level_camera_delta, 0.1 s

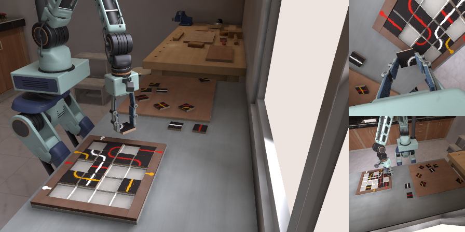R -167 483 891, -1 100 1, -73 0 -68, 54. Base. Camera 573, 1 45 89, 100 -2 0

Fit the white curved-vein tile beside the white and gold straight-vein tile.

R484501443500520499493 B500500500
